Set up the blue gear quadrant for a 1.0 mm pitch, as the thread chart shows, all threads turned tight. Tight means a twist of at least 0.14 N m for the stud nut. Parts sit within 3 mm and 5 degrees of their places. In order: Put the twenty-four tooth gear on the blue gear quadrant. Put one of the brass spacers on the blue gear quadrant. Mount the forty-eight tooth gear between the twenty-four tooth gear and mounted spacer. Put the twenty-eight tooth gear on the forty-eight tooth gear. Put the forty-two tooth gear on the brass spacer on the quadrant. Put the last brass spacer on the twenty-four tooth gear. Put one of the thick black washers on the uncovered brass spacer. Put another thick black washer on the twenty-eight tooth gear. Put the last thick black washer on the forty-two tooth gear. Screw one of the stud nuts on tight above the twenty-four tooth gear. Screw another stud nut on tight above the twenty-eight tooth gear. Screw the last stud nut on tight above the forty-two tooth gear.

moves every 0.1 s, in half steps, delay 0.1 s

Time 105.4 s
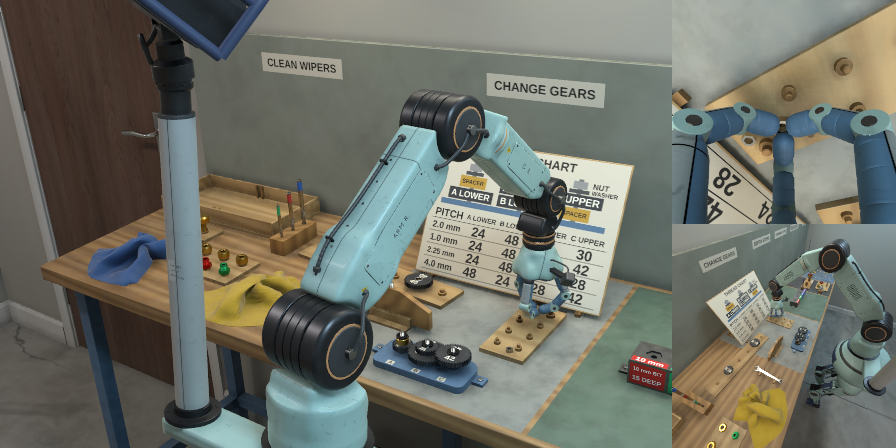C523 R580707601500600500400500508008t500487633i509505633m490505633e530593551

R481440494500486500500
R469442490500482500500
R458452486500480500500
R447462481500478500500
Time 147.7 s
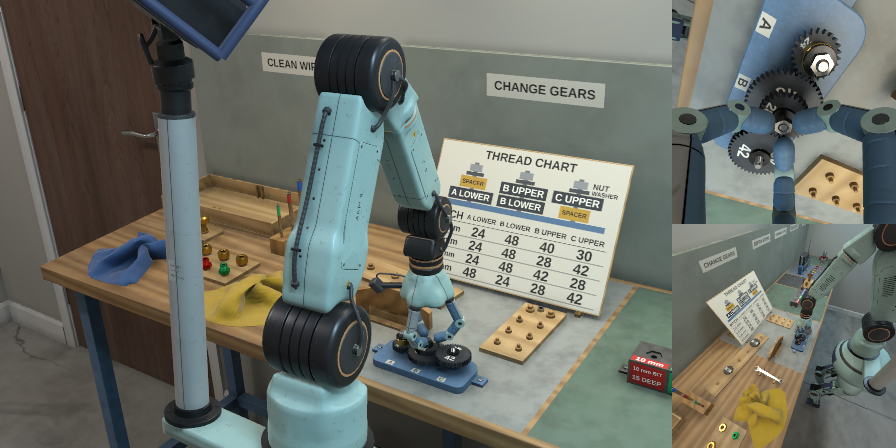C523 R525703572500600500544500590018t500483633i515508632m485509633e501567531

R500502502500394500500
R500500502500394502500
R500500500500392500500
R498500500500392500500
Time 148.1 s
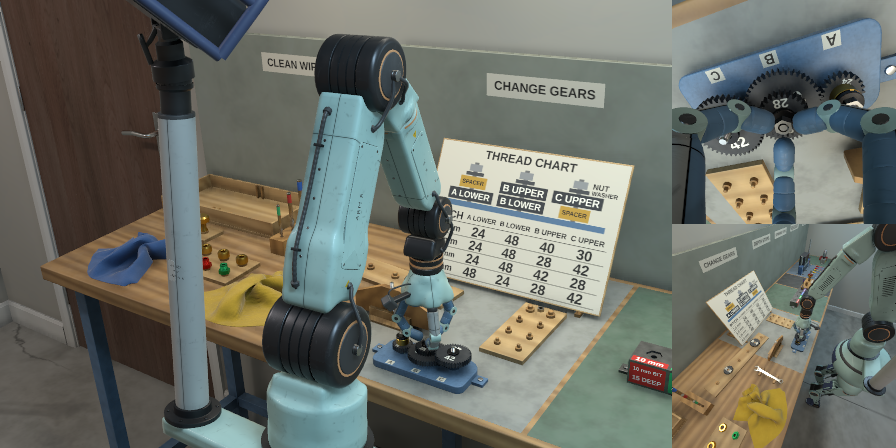C523 R525703572500600500466500594018t500483633i515508632m485509633e501567531

R498500500500394500500
R500500500500396500500
R500500500500394500500
R500500500500392500500
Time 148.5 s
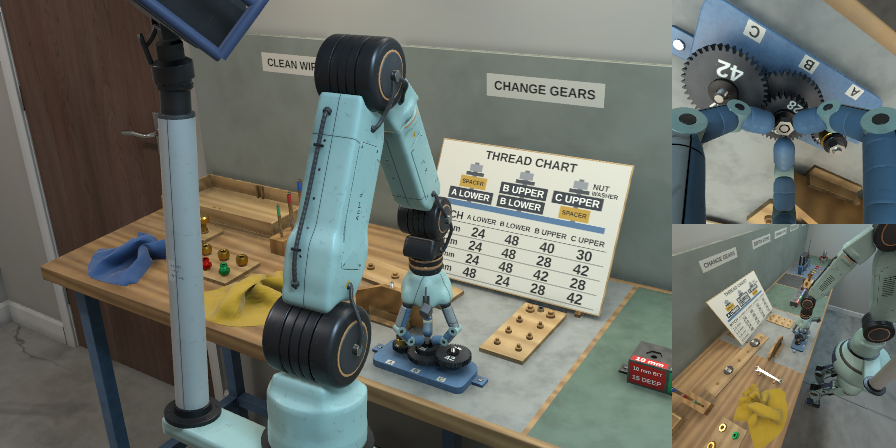C523 R525703572500600500408500540018t500483633i515508632m485509633e501567531

R498500500500394500500
R498500498500402500500
R500500498500440500500
R500500500500476500500
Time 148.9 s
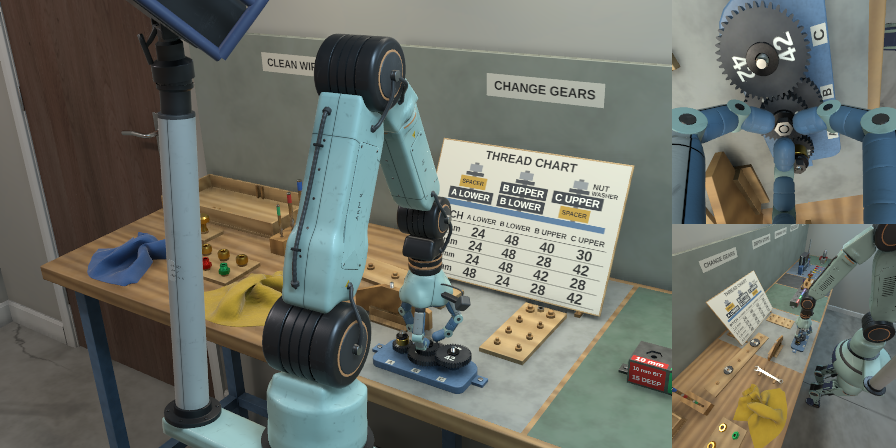C523 R525703572500600500403500475018t500483633i515508632m485509633e501567531

hold
hold
Rt500505500i496498500m504497500
hold
Rt500505500i496498500m504497500
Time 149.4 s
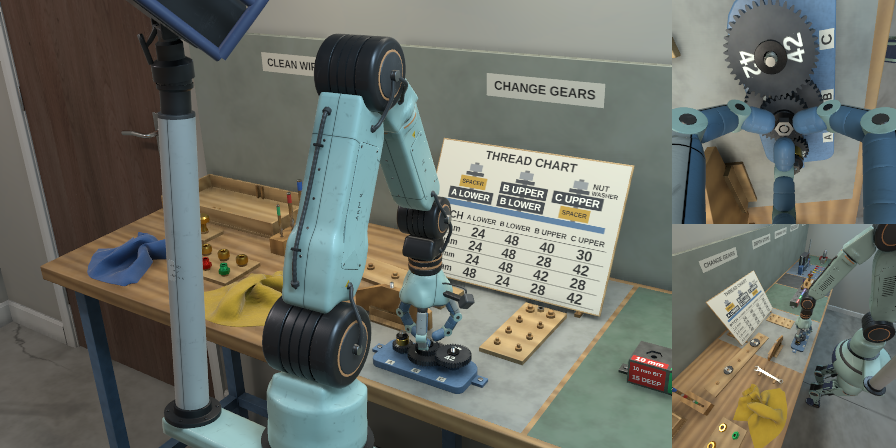C523 R525703572500600500404500473015t500485633i513508633m486508633e501567531

R500500500500508500500t500500499i496497500m505498500
R500500500500546500500i500500499m505498500
R500500500500586500500t500501499i498499499m501499499
R502502500500604500500t500505498i495498496m504497496
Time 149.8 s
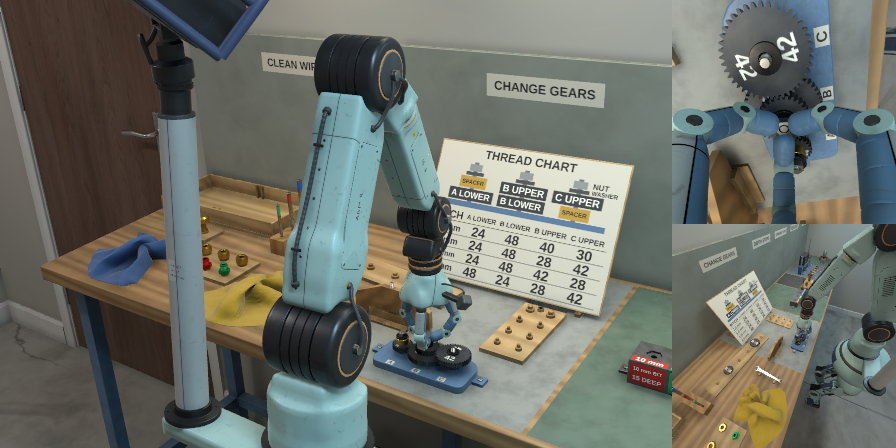C523 R524703572500600500400500497010t500486632i512506633m490506634e501567531

R502502500500606500500t500507496i491496494m507495493
R502502500500604500500t500504498i494497496m505496496
R502500500500606500500t500504498i494496496m505496496
R502500500500608500500t500505498i494495496m506496495
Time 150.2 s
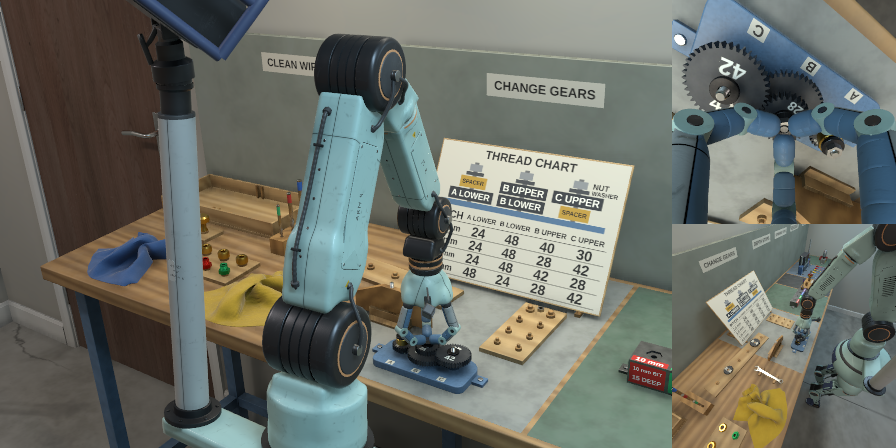C523 R525703572500600500428500569009t500488632i511507632m490506633e501567531

R502502500500608500500t500505497i493495495m507495494
R502502500500606500500
R502502500500604500500t500506497i491494494m508495494
R502502500500608500500
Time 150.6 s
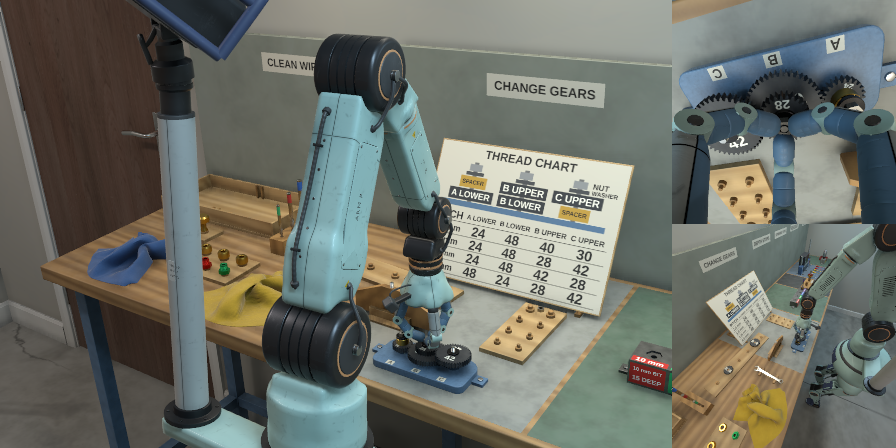C523 R525703572500600500500500600008t500488632i511507632m490506632e501567531

R502502500500606500500
R502502500500606500500
R502502498500604500500
R502502498500608500500
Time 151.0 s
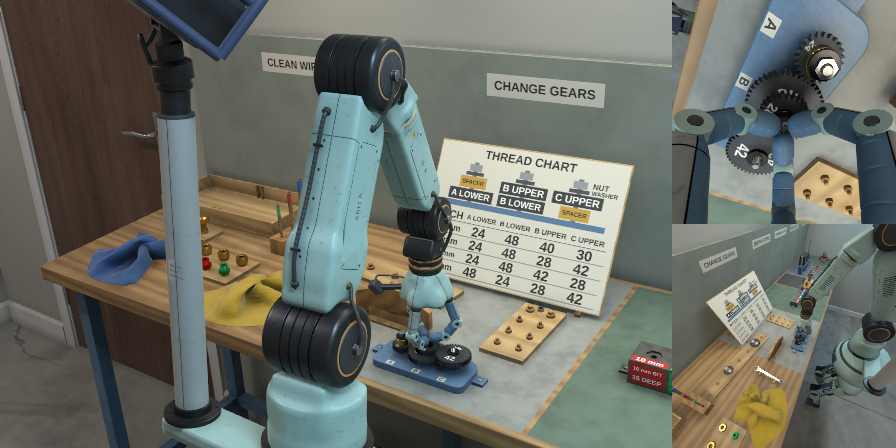C523 R525703572500600500572500570008t500488632i510506632m490505632e501567531

R502502498500608500500
R502502498500608500500
R500502498500606500500
R500502498500606500500
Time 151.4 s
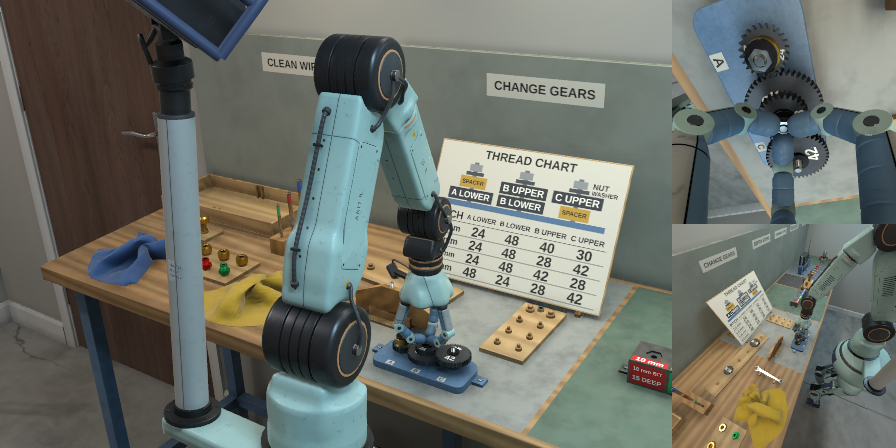C523 R525703572500600500600500496008t500488633i510506632m490505632e501567531

R500502498500606500500
R500502498500608500500
R500502498500606500500
R500502500500606500500
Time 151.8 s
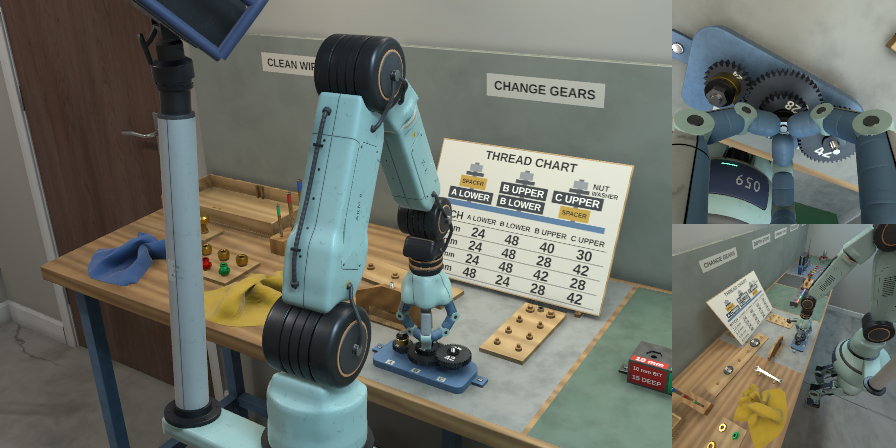C523 R525703572500600500566500425008t500488633i510506632m490505632e501567531

R500502500500606500500i493494494
R500502500498608500500
R500502500498598500500t500505497i495495495m507497495
R500502500500560500500t500502499i498498499m502499499
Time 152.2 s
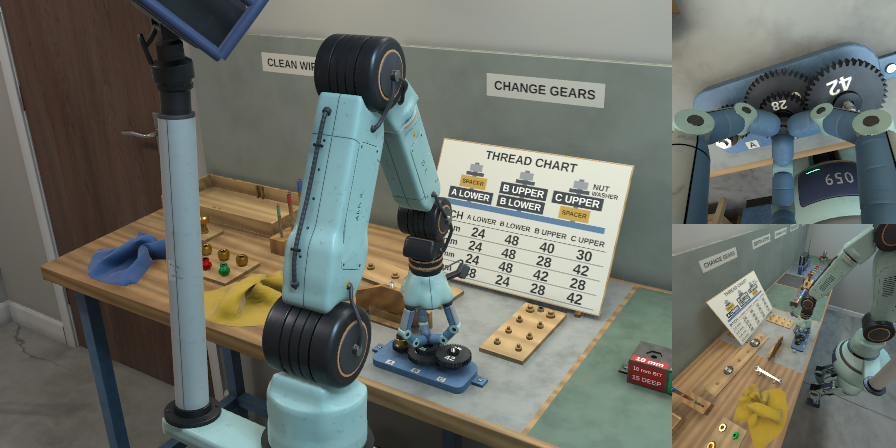C523 R525703572500600500492500400008t500488633i510506632m490505632e501567531

Rt500499500i501501500m499500500
R500502500500504500500t500496500i503502500m497501500
R500502500500494500500t500495500i504503500m496502500
R500502498500454500500
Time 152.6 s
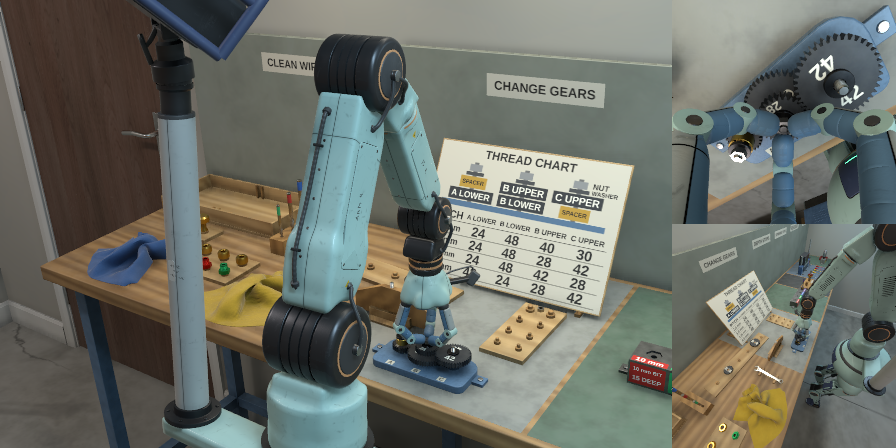C523 R525703572500600500475500403012t500486633i511507632m488506632e501567531

R500500498500414500500m497502500
R500498500500398500500i502500500
R502498500500394500500
R502500500500394500500m500501500
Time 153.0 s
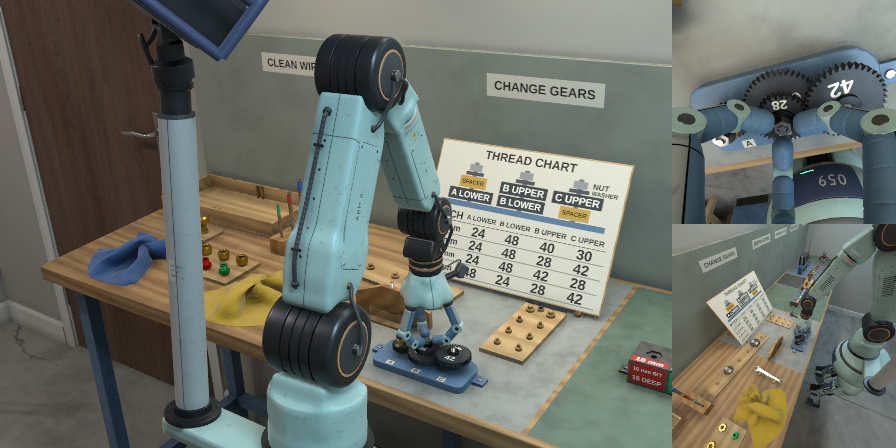C523 R525703571500600500536500407018t500483633i514509632m485508632e501567531

R500500500500392500500
R500500500500394500500
R500500500500394500500
R502500500500394502500
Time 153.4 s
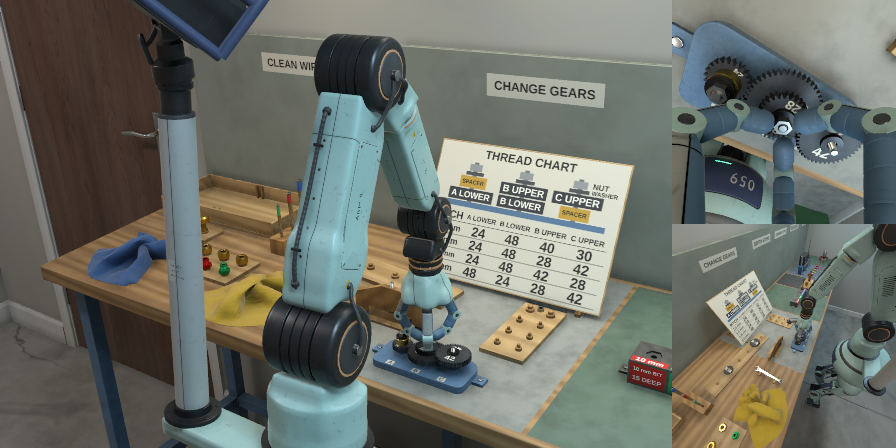C523 R525703571500600500592500462019t500482633i515509632m485508632e501567531

R502500500500394502500
R500500500500394500500
R500500500500394500500
R500500502500392500500
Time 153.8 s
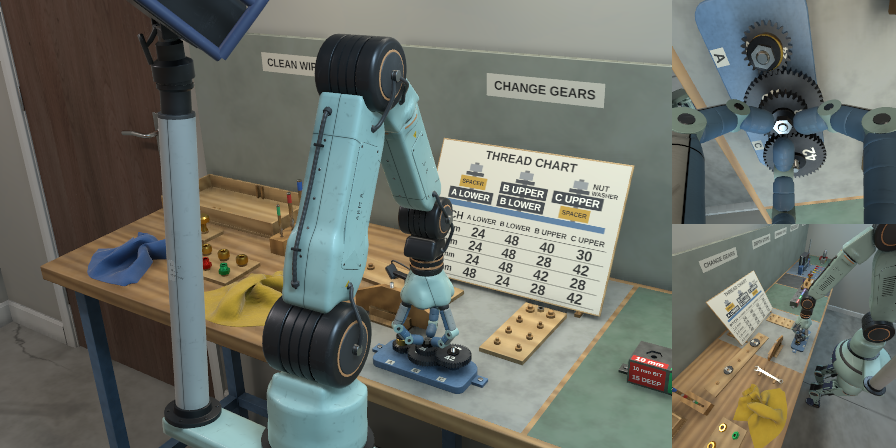C523 R525703572500600500592500540019t500482633i515509632m485508632e501567531

R500500502500392500500
R500500500500394502500
R500500500500396502500
R500500502500396500500
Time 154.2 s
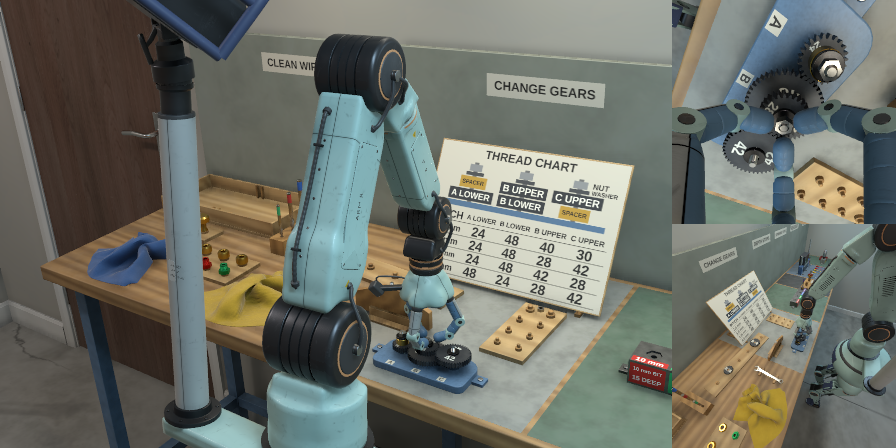C523 R525703572500600500534500594019t500482633i515509632m485508632e501567531

R500500502500394500500
R500500500500394500500
R500500500500394500500
R498500500500394500500
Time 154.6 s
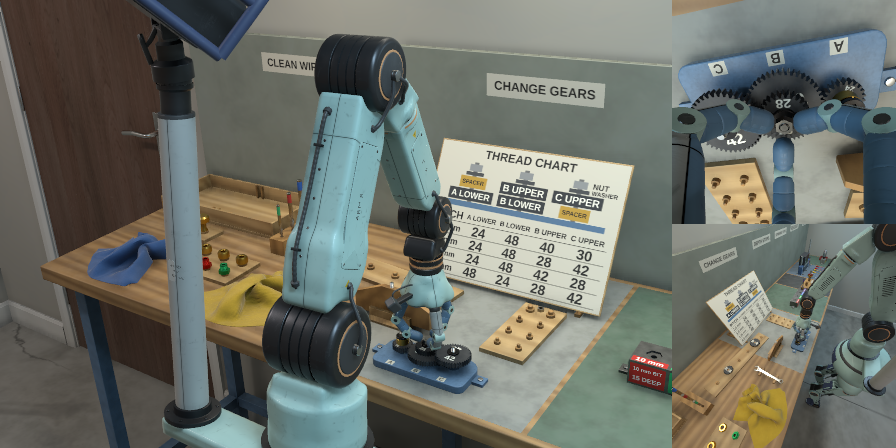C523 R525703572500600500456500590019t500482633i515509632m485508632e501567531

R498500500500394500500
R498500500500394500500
R500500500500394500500
R500500500500394500500
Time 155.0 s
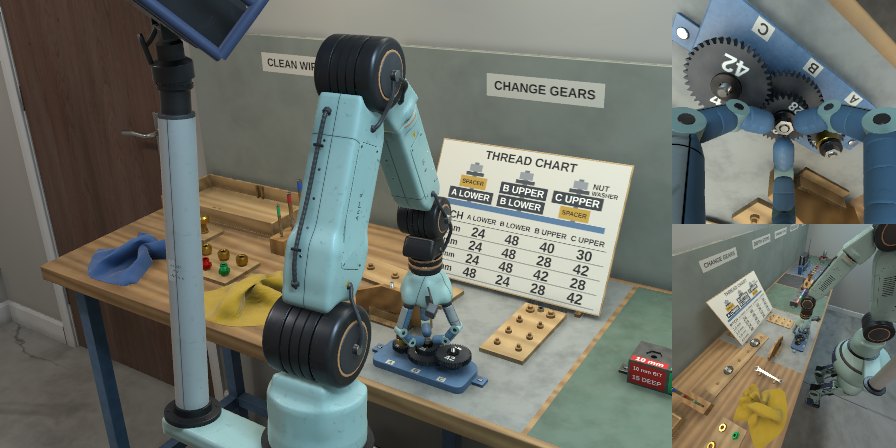C523 R525703572500600500405500531019t500482633i515509632m485508632e501567531

R500500500500402500500
R498500498500438500500
hold
R500500500
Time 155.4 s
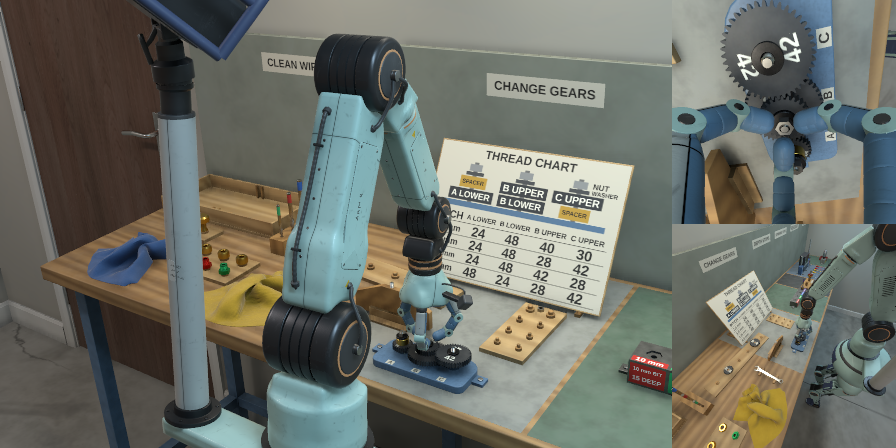C523 R524703572500600500403500474019t500482633i515509632m485508632e501567531

R502500502500500500500
hold
R500500500t500505500i496498500m504498500
R498500498500498500500
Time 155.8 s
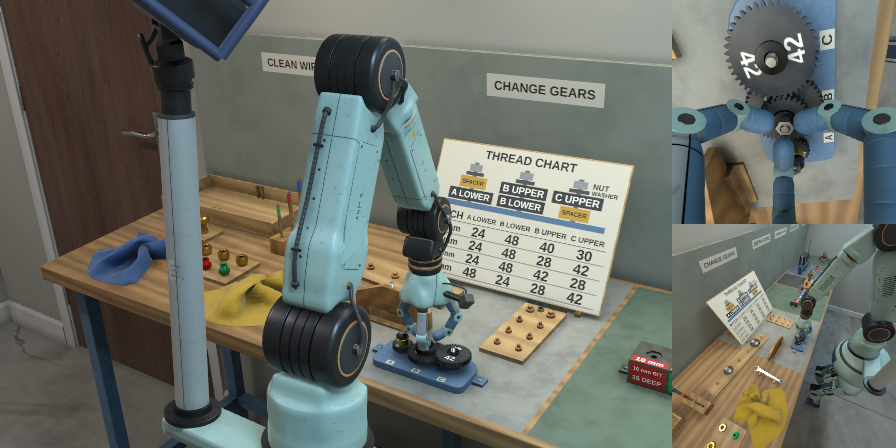C523 R525703572500600500404500474019t500483633i515509632m485508632e501567531

R500500498500494500500t500505500i496498500m504498500
R500500500t500504500i496498500m504498500
R500500500500508502500t500499500i496498500m504498500
R500500500500546500500t500500499i500499500m501500500
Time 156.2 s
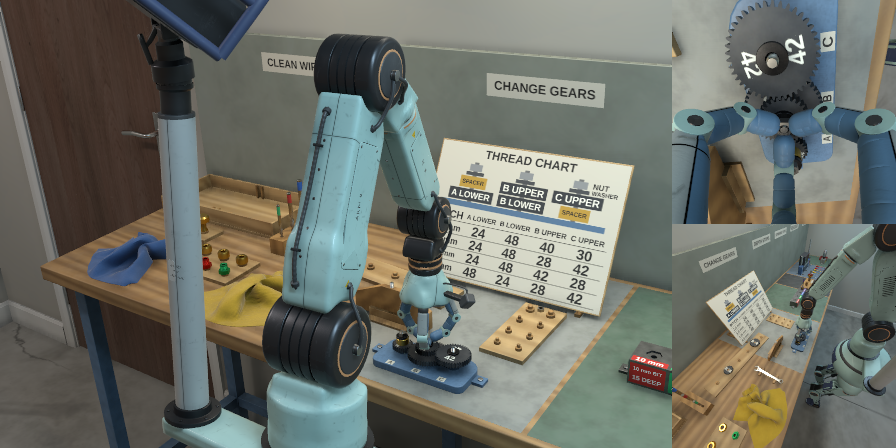C523 R525703572500600500404500472009t500488633i511506633m489506633e501567531

R500500500500586500500t500503498i497498497m503498497
R500502502500604500500i496498496m504497496
R502502500500606500500t500504498
R502502500500606500500t500504498i495498497m505496497
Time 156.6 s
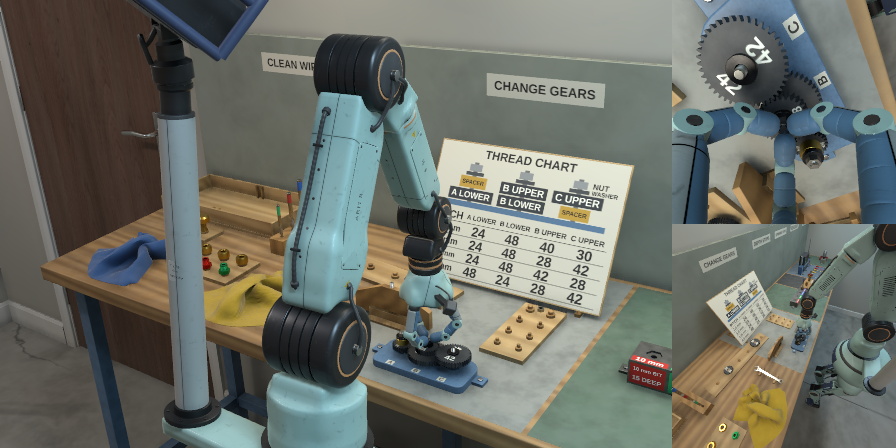C523 R525703572500600500406500534009t500488632i511506632m490507632e501567531

R502502500500606500500i494497496m506496496
R502500500498608500500t500505498i494496496
R502502500498606500500t500505497i493495495m507495495
R502502500500606500500
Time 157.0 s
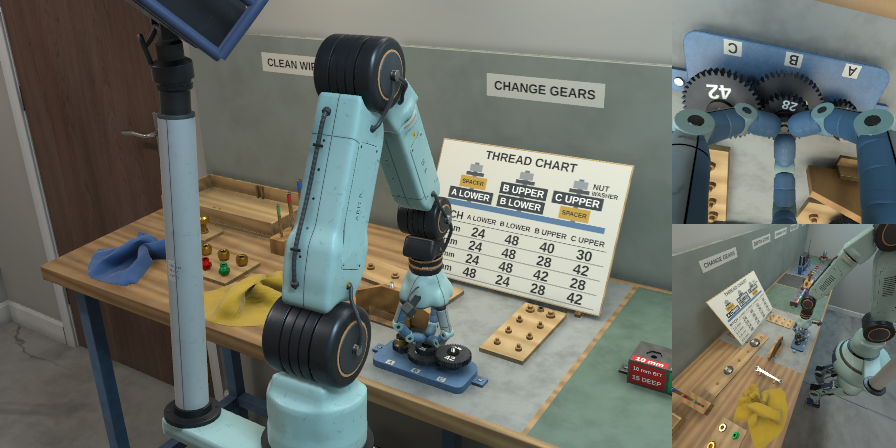C523 R525703572500600500459500591008t500488632i511507632m490506632e501567531

R502502500500608500500t500506496i492494494m508495494
R502502500500606500500
R502502500500608500500
R502502500500608500500
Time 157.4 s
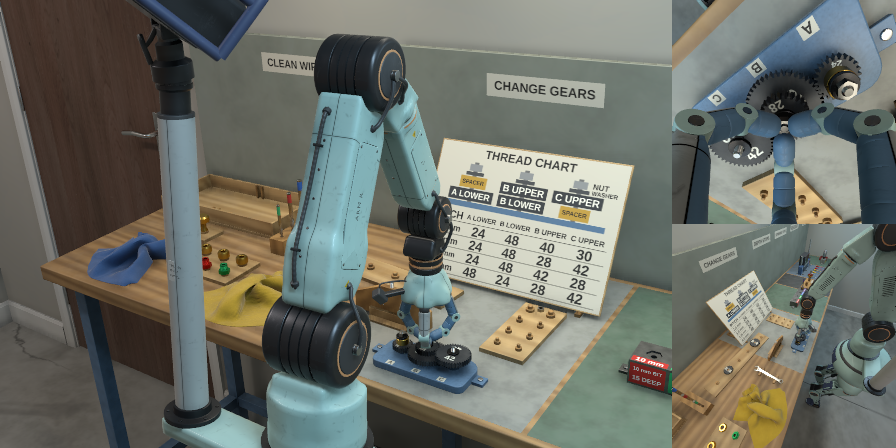C523 R525703572500600500538500593008t500488632i510507632m490506632e501567531

R502502500500608500500
R502502498500604498500
R502502498500606498500m509497494
R502502498500608500500
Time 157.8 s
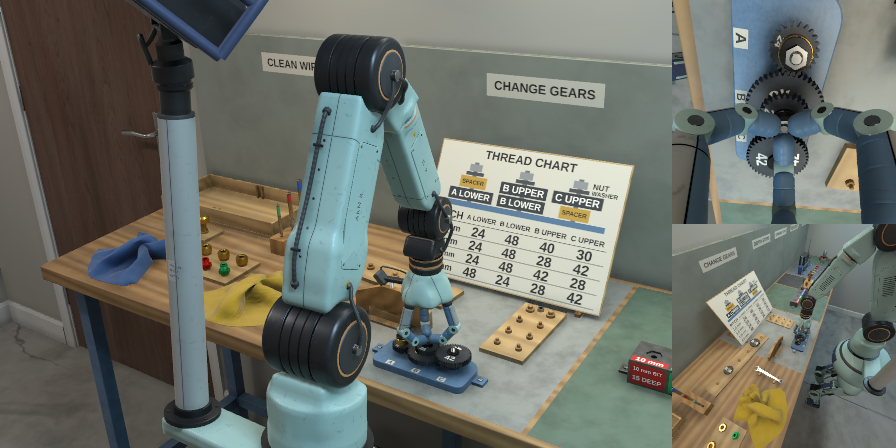C523 R525703572500600500593500537008t500488632i510506632m490506632e501567531

R502502498500608500500
R502502498500608500500
R500502498500606500500
R500502498500606500500
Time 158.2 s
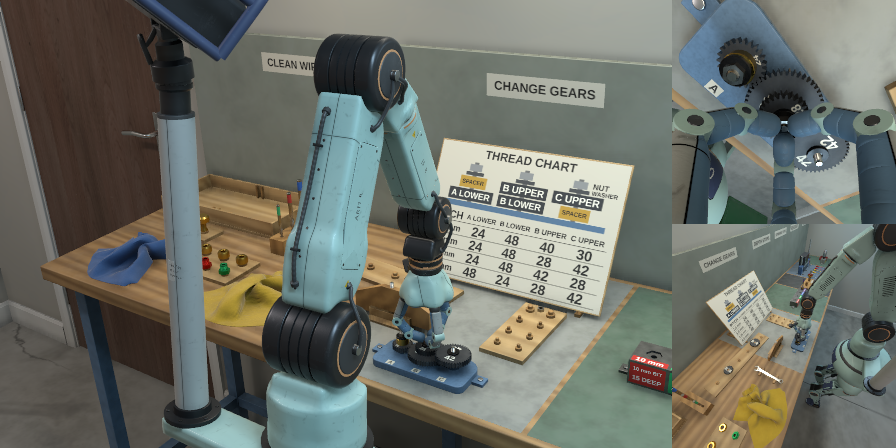C523 R525703572500600500590500457008t500488632i510506632m490506632e501567531

R500502498500606500500
R500502498500606500500
R500502498498606500500
R500502498498608500500
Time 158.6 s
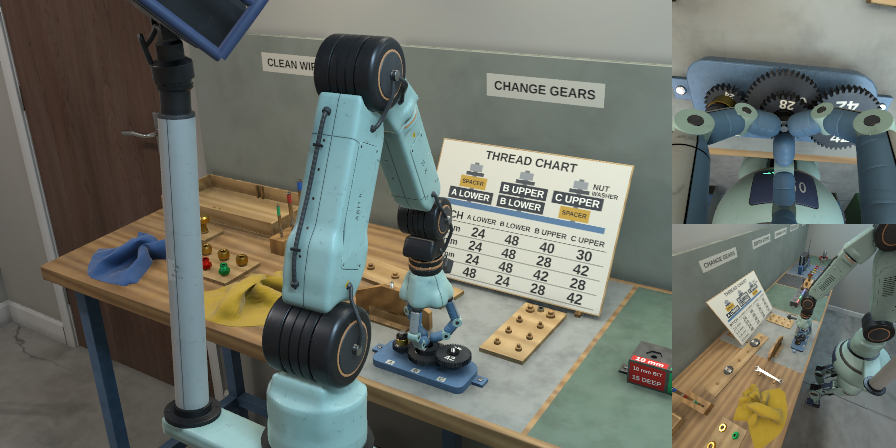C523 R525703572500600501532501405008t500488632i510506632m490506632e501567531

R500502498500600500500t500505497i494495496m507498496
R500502498500562500500t500502499i498498499m502499499
Rt500499500i501500500m499500500
Rt500497500i503502500m497502500
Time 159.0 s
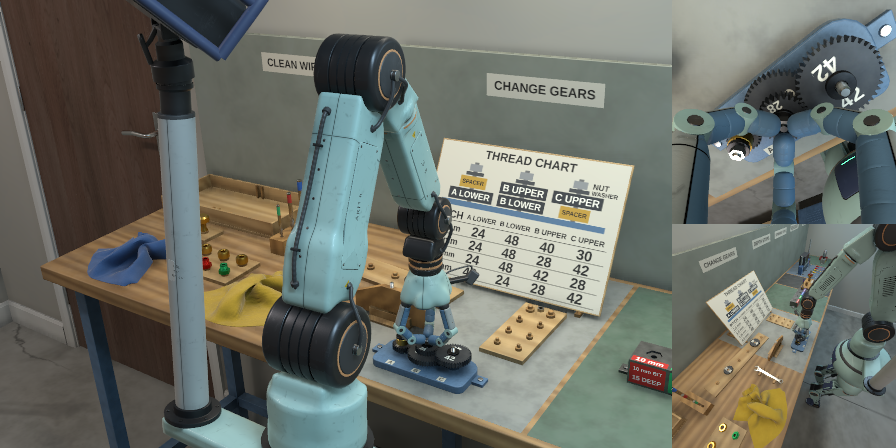C523 R525703572500600500475500403008t500488632i510506632m490506632e501567531

R500502498500492500500t500495500i504503500m496503500
R500500500500456500500
R500500500500416500500m497502500
R500500500500396500500
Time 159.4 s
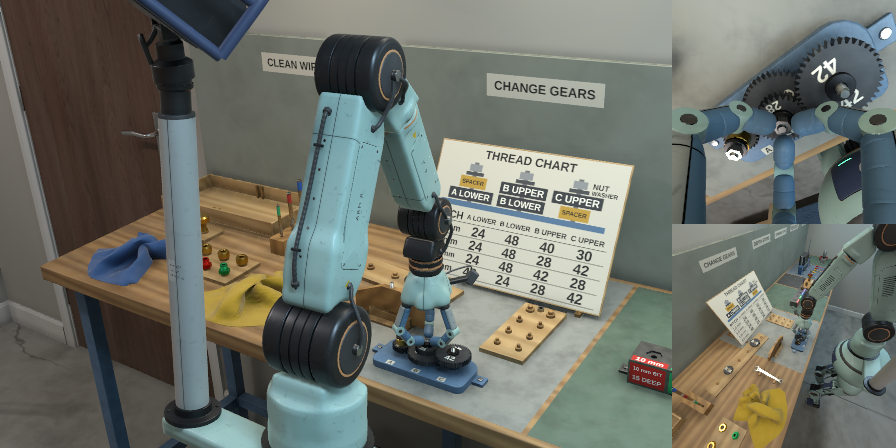C523 R525703571500600500497500400017t500483632i514509632m487508632e501567531

R502500500500392500500i501500500
R502500500500392500500
R500500498500396500500
R500500500500396500500
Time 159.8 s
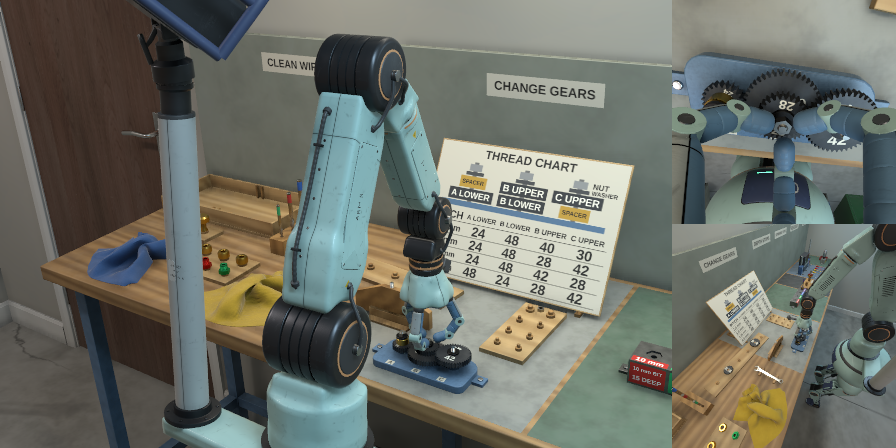C523 R525703571500600500570500429019t500483632i515509632m485509632e501567531

R502498500500392500500
R502500500500394502500
R500500500500394502500
R500500502500394500500
